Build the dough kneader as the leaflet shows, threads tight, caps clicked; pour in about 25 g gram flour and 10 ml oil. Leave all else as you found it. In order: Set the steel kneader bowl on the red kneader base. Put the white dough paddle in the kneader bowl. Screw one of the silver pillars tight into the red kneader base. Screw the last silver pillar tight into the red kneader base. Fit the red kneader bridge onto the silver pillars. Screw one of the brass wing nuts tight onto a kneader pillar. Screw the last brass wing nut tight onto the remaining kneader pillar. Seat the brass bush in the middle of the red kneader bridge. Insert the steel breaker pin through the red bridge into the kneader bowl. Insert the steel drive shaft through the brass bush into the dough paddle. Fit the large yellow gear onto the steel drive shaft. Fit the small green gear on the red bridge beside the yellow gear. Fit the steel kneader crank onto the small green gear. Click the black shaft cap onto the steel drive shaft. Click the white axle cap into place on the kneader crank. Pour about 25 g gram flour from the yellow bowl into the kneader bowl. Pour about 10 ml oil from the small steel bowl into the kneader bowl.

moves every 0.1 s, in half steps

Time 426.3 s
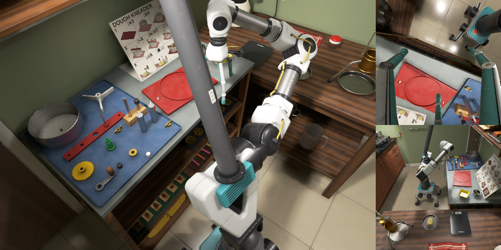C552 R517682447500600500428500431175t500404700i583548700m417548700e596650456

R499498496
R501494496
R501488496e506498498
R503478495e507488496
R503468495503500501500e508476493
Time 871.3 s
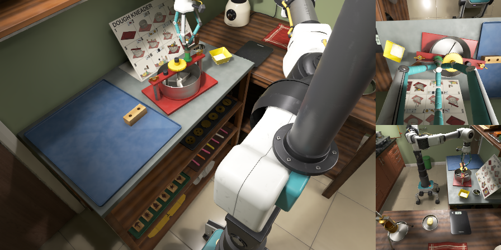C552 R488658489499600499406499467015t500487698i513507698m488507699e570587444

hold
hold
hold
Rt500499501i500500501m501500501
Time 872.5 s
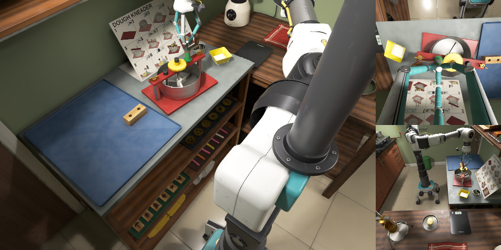C552 R488657489499600500406499467010t500490698i512506699m491505699e570587444

R501502496t500517493i473485487
R501510496t500516494i474485488
R501516496i475485488m525487488
R501520497
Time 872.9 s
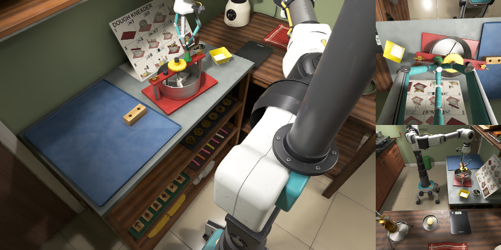C552 R488659489499600499406499467009t500490698i511507699m491505699e570587444

R501518497
R501518497
hold
Rm524488489
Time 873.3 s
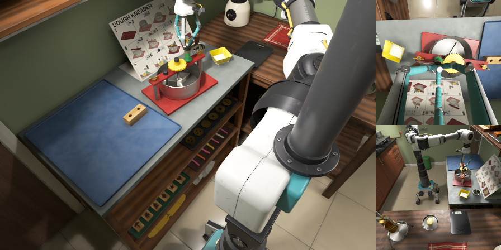C552 R488661489499600500406499467009t500490697i512507699m492505698e570588444

R501514497
hold
hold
R501504497
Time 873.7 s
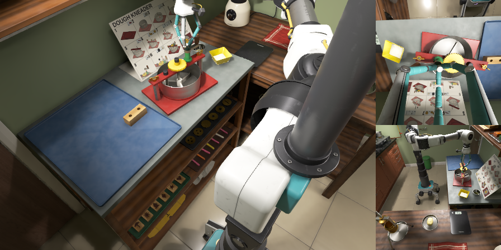C552 R488661489499600500406499467009t500491697i512507699m492505698e570588444

R501494497i473485487m523489490
R499484498
R497476499
R492470502
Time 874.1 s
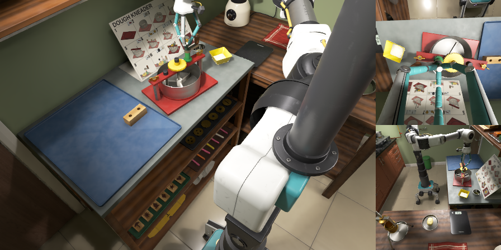C552 R488659490499600499406499467009t500490697i512507699m492506698e569588444

R490470503
R490480503
hold
hold
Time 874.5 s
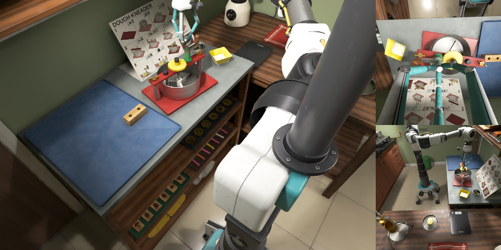C552 R487656491499600499406499467009t500490697i512507699m492506698e567587444

Rt501515495i472486487m524489490
hold
hold
hold
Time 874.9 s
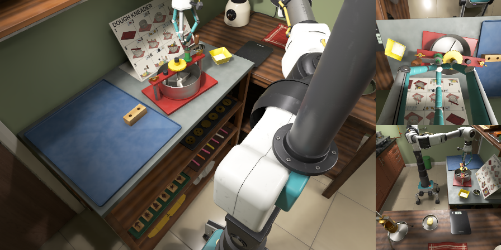C552 R487656491499600500406499467009t500490698i512507699m492506699e567587444

R505502496494500506500
R511508496488500514500
R516512499481500521500e529508497
R518514498479500521500
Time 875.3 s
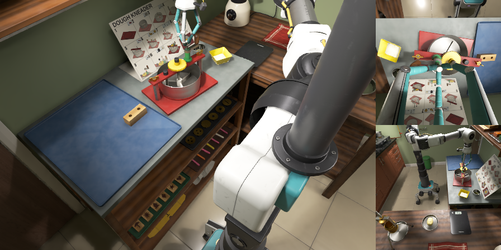C552 R488657490493600494406492467009t500490698i512507699m492506699e570588444

R512510498486500515500
R507510496
R501506496
R501506496
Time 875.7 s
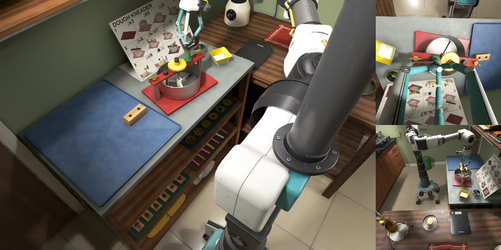C552 R489659490487598488407484468009t500490698i512507699m492506699e573588443

R501504496500500500500t501514495i472485486m525490489
R501506496
R501506496
R499504496
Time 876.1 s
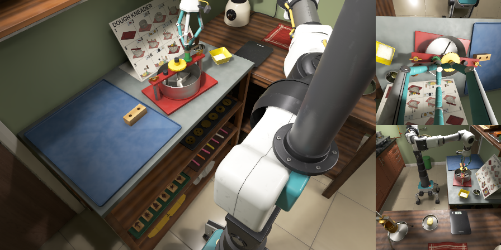C552 R489661490487598487407483468009t500490698i512507699m492506699e573589443

R499504496
R499500496
hold
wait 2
R499502496
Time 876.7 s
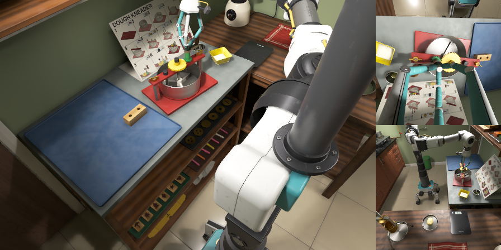C552 R489661490487598487407484468009t500490698i512507699m492506699e573589443

R499504496
R499506496
hold
hold
Rt501514495i471486485
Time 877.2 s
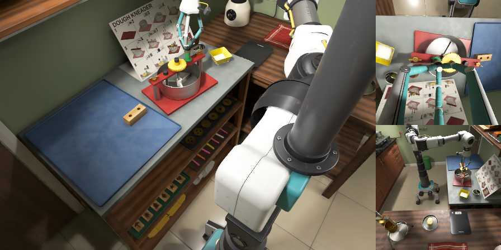C552 R489662490487598488407484468009t500490698i512507699m492506699e573589444

hold
hold
Rt501507498i485493494m512495496
Rt500501500i500500501m501500500
